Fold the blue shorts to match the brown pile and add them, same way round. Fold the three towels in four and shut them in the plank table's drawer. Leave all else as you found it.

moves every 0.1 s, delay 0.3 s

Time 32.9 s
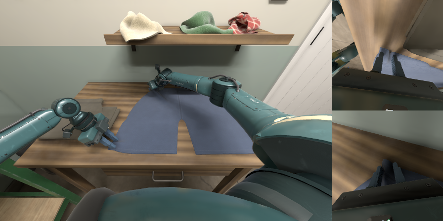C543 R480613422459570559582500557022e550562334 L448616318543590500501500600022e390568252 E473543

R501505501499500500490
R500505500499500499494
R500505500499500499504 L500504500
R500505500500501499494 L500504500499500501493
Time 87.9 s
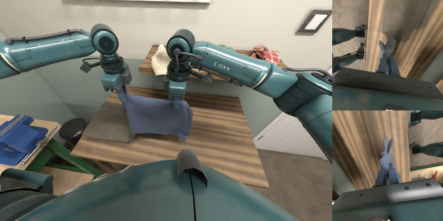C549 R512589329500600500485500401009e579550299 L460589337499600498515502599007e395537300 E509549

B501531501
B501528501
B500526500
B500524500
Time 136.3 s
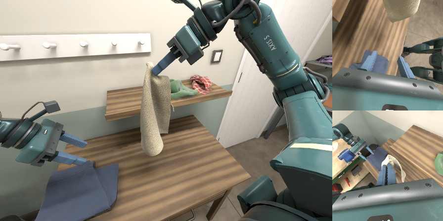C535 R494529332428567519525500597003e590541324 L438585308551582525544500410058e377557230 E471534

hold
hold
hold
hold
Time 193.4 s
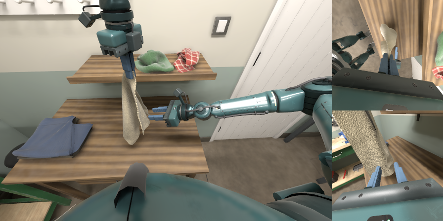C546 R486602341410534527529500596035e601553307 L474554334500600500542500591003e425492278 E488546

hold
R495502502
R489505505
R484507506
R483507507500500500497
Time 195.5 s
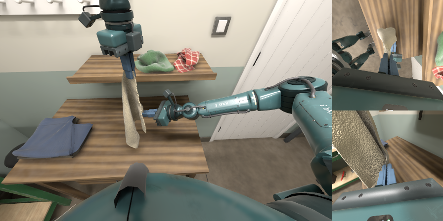C546 R476606345410534528530500596002e591556313 L474554334500600500542500591003e425492278 E488546

hold
hold
hold
hold
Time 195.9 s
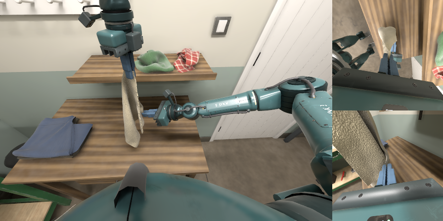C546 R476606345410534528529500596002e591556313 L474554334500600500542500591003e425492278 E488546

hold
hold
hold
hold
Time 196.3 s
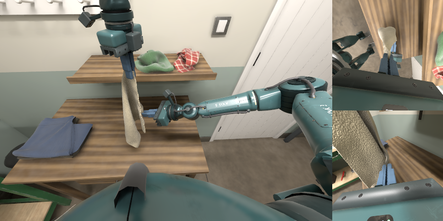C546 R476606345410534528530500596002e591556313 L474554334500600500542500591003e425492278 E488546

hold
hold
hold
hold
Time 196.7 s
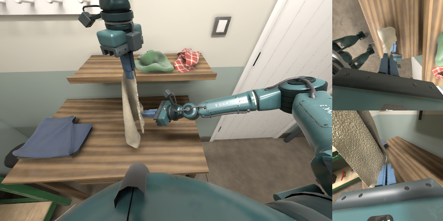C546 R476606345410534528530500596002e591556313 L474554334500600500542500591003e425492278 E488546

hold
hold
hold
R503500499500499498500 L500501500500504500500
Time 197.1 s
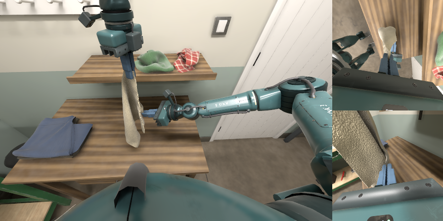C546 R476606345410534528530500596002e591556313 L474554334500600500542500591003e425492278 E488546

R507500499499499497500 L499501500500508500500
R509500499499499496500 L498501499500510500500
R510500498499499495500 L498501499500510500500
R511500498499498494500 L498502500500511500500
R511500499499498494500 L498502500500513500500
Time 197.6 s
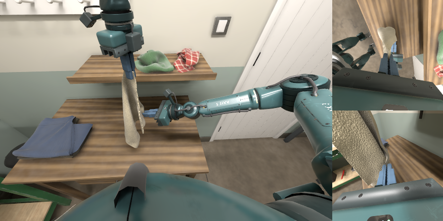C546 R478606344411537527528500596002e592552313 L473554334500600500549500587003e424493278 E488546

R511500498499498494500 L498502500500514500500
R512499498499498494500 L497502499500515500500
R512499498499498493500 L497502499500515500500
R513499498498498493500 L497503499500515500500
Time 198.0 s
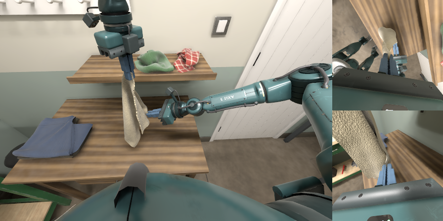C546 R482606344413544524526499597002e593544313 L472555334500600500563500577003e422495279 E488546

R512498497498498493500 L497503499500516500500e497503501
R513498498499498492500 L497504500500517500500
R513498498499497492500 L497504499500517500500
R513498498498497492500 L497504499500517500500
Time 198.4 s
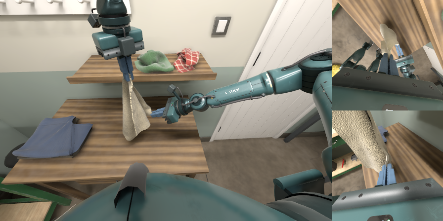C546 R488605342417553520523499597002e593535313 L471556334500600500578500562003e420496279 E488546

R513498497498497492500 L497504499500518500500
R512497497499497492500 L497504499500518500500
R512496497498497492500 L497505499499518500500e496503501
R512496497498497491500 L497505500500519500500
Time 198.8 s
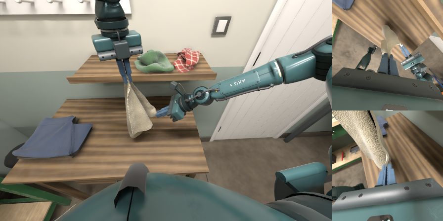C546 R493604341423562515519499598002e592526311 L470558333500600500591500541003e418499280 E488546

R512497497498497491500 L497506499500519500500
R512496497498497491500 L497506499500519500500
R511495497499498492500 L496506499500519500500
R511495497500498491500 L497505499500519500500
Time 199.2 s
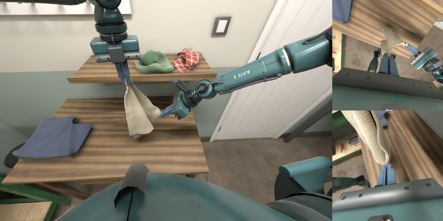C546 R498603340431571511515500599002e590518310 L469560333500600500599500515003e415501280 E488546

R510495497500497491500 L497506499500519500500
R510495498499497491500e496488495 L497506499500520500500e496504500
R510494498499498491500e498491495 L497506499500520500500e496504500
R511493497500498491500e498490495 L497506499500519500500e495505501
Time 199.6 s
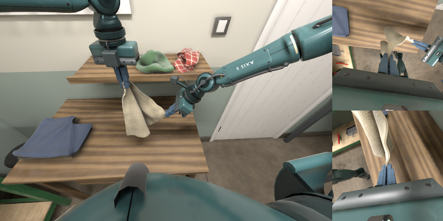C546 R503601339440580508511499599002e587509308 L467563333500600500599500487003e413504281 E488546

R510493497500498491500e497488495 L497507499500519500500e494506501
R510493497500498491500e496489496 L496508499500519500500e495506501
R509492498500497491500e496490495 L496508499500519500500
R509492498500497491500e496491496 L497508499500518500500
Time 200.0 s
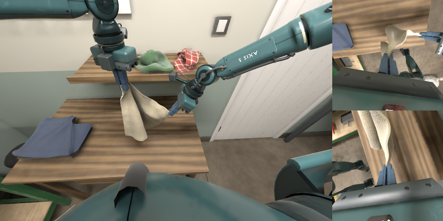C546 R507598337450587505508499600002e586505306 L466565332500600500592500460003e411506281 E488546

R509491498500498491500e497492496 L497509498500518500500
R509490497500498492500e498492496 L497509498500519500500
R508491497499498492500e498493496 L497509498500518500500
R507491498500498492500e497495497 L497509499500517500500
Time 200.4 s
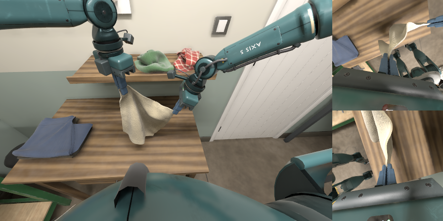C546 R511595336462593503505498600002e585501304 L464569332500600500578500437003e409509282 E488546

R507491498500498492500e498496498 L497509499500517500500
R507491497500498492500e498496498 L497509498500517500500
R506491498500498493500e497496499 L498509498500516500500
R506491498500498493500e497497499 L497509499500515500500
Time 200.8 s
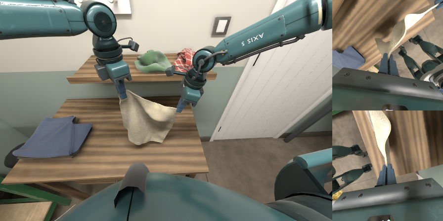C546 R514591335473596502502498600002e584498302 L463573331500600500559500419003e407512282 E488546

R505491498499498493500e498498499 L497509499500515500500
R505491498499498493500e498499499 L498509499500515500500
R505491498500498494500e498498499 L498508499500514500500
R504491498500498494500e498498500 L498507499500513500500
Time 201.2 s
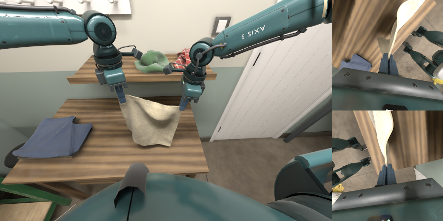C546 R517587334484599501499499600002e583497302 L462577331500600500539500408003e405515282 E488546

R503492498500499494500e498499501 L498508498500512500500
R503493499500499495500e498501501 L498508499500511500500
R503493499500498495500e499501501 L498507499500511500500
R503493499500498495500e499501501 L498505499500510500500
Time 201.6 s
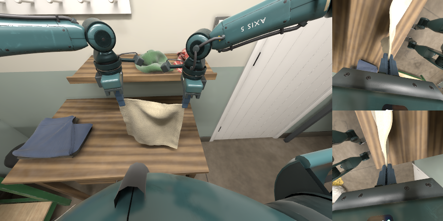C546 R519583333493600500497499600002e582496302 L461580330500600500520500402003e404517283 E488546

L499503499
hold
hold
L500500500500501500500
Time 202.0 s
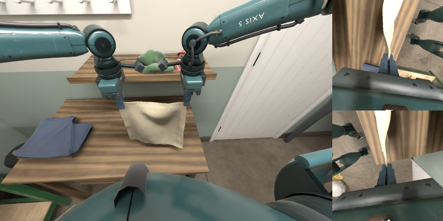C546 R520580333500600500495500600002e582497302 L460583330500600500505500400003e403518283 E488546

hold
hold
hold
hold
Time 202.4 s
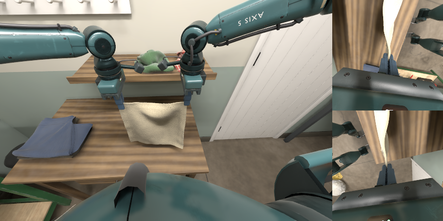C546 R520580333500600500495500600002e582497302 L460583330500600500505500400003e403518283 E488546

hold
hold
hold
hold
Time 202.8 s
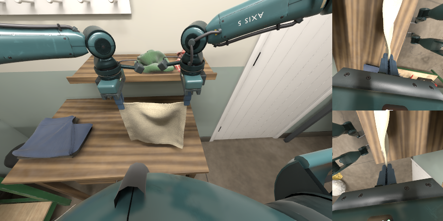C546 R520580333500600500495500600002e582497302 L460583330500600500505500400003e403518283 E488546

hold
hold
hold
hold
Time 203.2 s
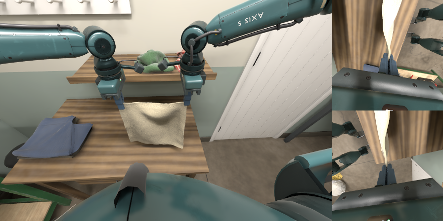C546 R520580333500600500495500600002e582497302 L460583330500600500505500400003e403518283 E488546

hold
hold
hold
hold
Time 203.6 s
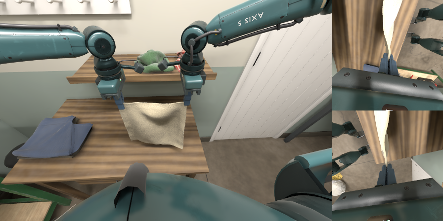C546 R520580333500600500495500600002e582497302 L460583330500600500505500400003e403518282 E488546

hold
hold
hold
R501502491e506504501 L500502492
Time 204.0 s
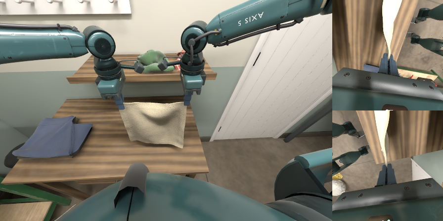C546 R520580333500600500495500600002e582497302 L460583330500600500505500400003e403518283 E488546

R502504483e511508501 L500505484
R502506479e513510502 L500507479
R502508479e512512503 L499508479499500500500
R502509481e511513503 L499509480
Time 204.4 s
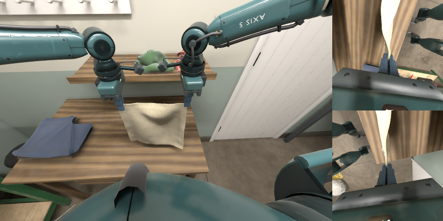C546 R521581329500600500495500600002e584498302 L460584326500600500505500400003e401518281 E488546

R502511482e509514504 L500511482
R502512484 L500513484
R501514486 L500514486
R501516490 L499516490
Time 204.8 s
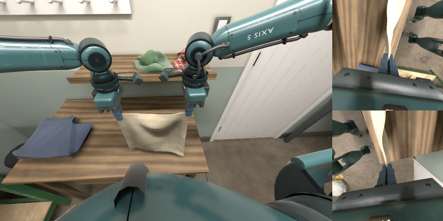C546 R521585321500600500495500600002e589503304 L460588318500600500505500400003e398519279 E488546

R500517494e501512507 L499517495
R500520499e502519510 L500520500
R500523504 L501523504
R500523509 L500522508
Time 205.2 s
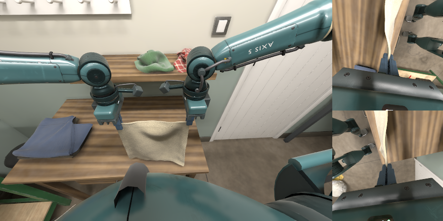C546 R522592317500600500495500600002e589507306 L460595314500600500505500400003e397522279 E488546

R499521512 L499521512
R499518516e498517508 L499518516
R499516520e500521508 L499516520
R499514522 L500514522
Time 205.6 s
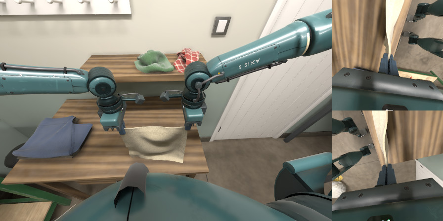C546 R522601320500600500495500600002e587513310 L460604317500600499505499400003e398527282 E488546

R499514522 L500514523e509509508
R498514522 L499515522e510508508
R499515520 L499515521e509509507
R499516518 L499515519e508510506
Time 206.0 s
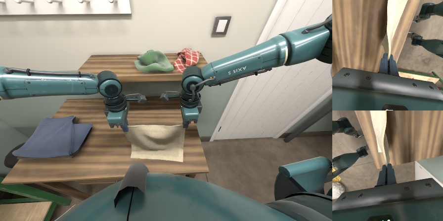C546 R521607329500600500495500600002e586520313 L459610326500600499505499400003e402531285 E488546

R499516517 L500515517e510511507
R499516516 L499516516e509512506
R499516515 L500516515e508512505
R499515514 L499515514501500499500e508510505
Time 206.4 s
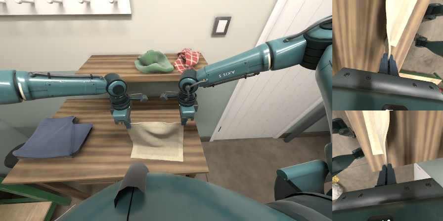C546 R521614337500600500495500600002e583525315 L459617334500600499505499400003e406536288 E488546

R499514513 L500514513
R499514512 L499514512
R499512511 L500512511
R500513509 L500512510
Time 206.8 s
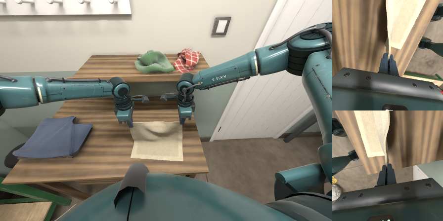C546 R520621343500600500495500600002e580529317 L459623340500600500505500400003e410540291 E488546

R500511508 L500510509
R500506505499499500500 L500507505
hold
R500500500
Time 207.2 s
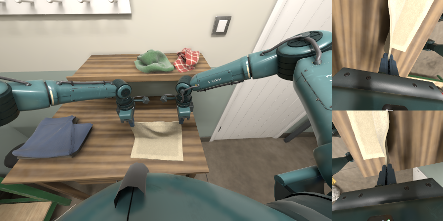C546 R520626347500600500495500600002e578533318 L459628344500600500505500400003e413544292 E488546

hold
hold
hold
hold
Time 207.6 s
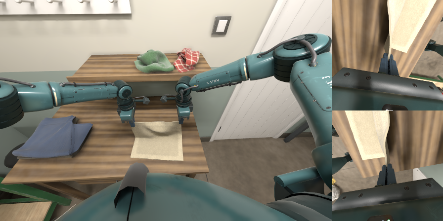C546 R520626348500600499495501600002e577534319 L459629345500600500505500400003e413545292 E488546

hold
hold
hold
hold
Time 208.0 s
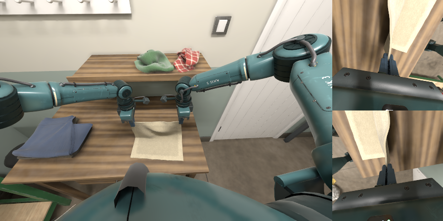C546 R520626347500600499495501600002e577534319 L458629344500600500505500400003e413545292 E488546

hold
hold
hold
hold
